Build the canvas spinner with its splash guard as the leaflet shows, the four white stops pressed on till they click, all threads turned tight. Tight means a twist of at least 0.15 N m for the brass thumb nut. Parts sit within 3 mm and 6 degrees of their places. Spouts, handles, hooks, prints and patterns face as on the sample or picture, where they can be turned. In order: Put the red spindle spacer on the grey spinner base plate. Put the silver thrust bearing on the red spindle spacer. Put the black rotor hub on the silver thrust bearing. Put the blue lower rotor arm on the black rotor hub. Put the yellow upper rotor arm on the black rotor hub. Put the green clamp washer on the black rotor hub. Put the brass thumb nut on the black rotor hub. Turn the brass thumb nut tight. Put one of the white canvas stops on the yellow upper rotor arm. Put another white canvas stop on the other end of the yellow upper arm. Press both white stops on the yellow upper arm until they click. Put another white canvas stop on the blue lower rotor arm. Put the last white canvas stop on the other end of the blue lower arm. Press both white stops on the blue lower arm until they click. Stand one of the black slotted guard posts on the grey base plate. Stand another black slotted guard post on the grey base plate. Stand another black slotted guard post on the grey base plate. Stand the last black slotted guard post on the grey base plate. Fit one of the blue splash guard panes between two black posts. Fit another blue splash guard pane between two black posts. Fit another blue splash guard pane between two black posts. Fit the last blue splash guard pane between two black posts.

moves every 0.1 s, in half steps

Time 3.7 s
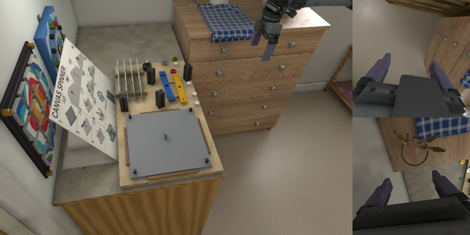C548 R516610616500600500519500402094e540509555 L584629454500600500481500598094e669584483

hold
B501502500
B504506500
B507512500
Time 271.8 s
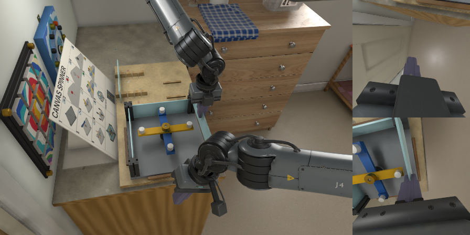C548 R527656395500600500598500519003e479560447 L505654318463593493591537518000e600569284

R500504500
R500502500
hold
hold
R500512500500500503500
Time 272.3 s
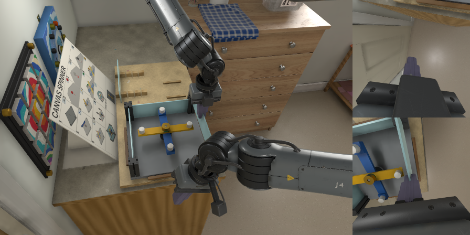C548 R527657395500600500598500519003e479560447 L505654318463593493591537518000e600569284

R500524500e504504495
R500536500
R500544500
R500546500
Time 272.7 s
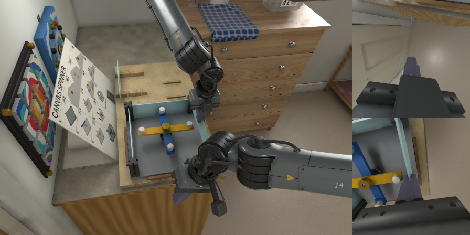C548 R527665396499600500598501519003e481562446 L505654318463593493591537518000e600569284

R500540500
R500528500
R500518500
R500512500
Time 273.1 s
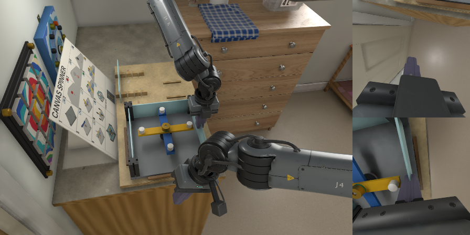C548 R527672396499600500598501519003e483565446 L505654318463593493591537518000e600569284

R500510500
hold
hold
hold
R500500500500500500513
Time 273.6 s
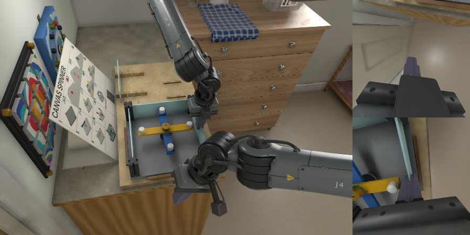C548 R527672395499600500598501519003e483565446 L505654318463593493591537518000e600569284

hold
hold
hold
hold
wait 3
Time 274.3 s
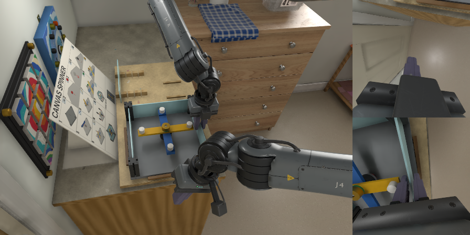C548 R527673395499600500598501519016e483565446 L505654318463593493591537518000e600569284

R501486502
R501472502e488488501
R498454501e483482500
R496438501e481480504
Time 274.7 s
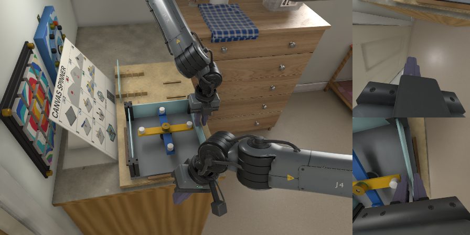C548 R527666396499600500598501519016e481563447 L505654318463593493591537518000e600569284

R490434507e478476511
R483436514
R472446522
R460456533502500499505
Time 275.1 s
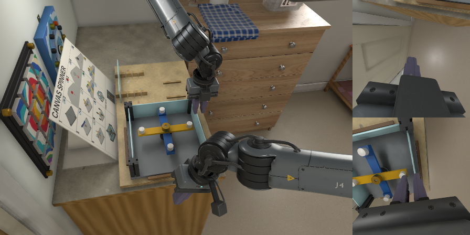C548 R523653399499600499598501519016e476556451 L505654318463593493591537518000e600569284

R443472548
R431486558500500500508
R423494564e483448588
R420500566500500500505e491448585
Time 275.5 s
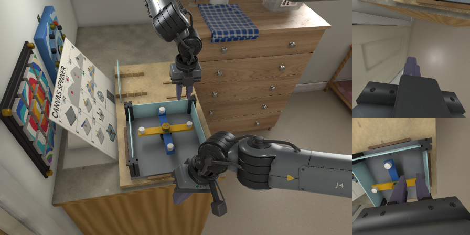C548 R511648409500600500598500519024e471546467 L505654318463593493591537518000e600569284

R418502568e500452583
R419502569500500500503e507454579
R419502569e512458572
R418504568500500500503e513460564
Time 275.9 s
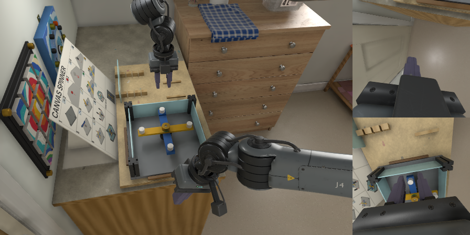C548 R490649426500600500598500519030e472536485 L505654318463593493591537518000e600569284

R418502568
R418502568500500500503
R418502568
R418502568500500500503
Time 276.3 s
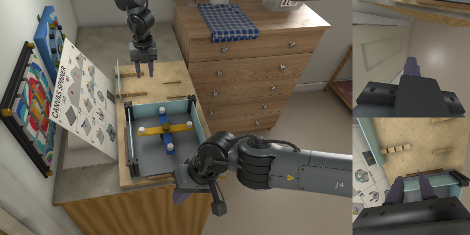C548 R472649441500600500598500519036e475529496 L505654318463593493591537518000e600569284

R418502568e508474526
R419502569
R420502566
R423502561501500502505e509500513
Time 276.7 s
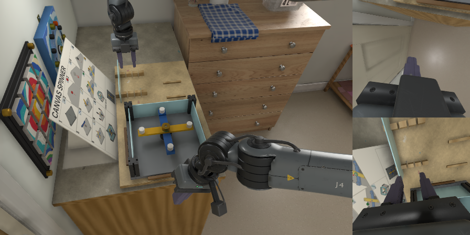C548 R454650456500600500598500519039e477525500 L505654318463593493591537518000e600569284

R436510552e510512507
R454520542e501514494
R470534526
R479544515
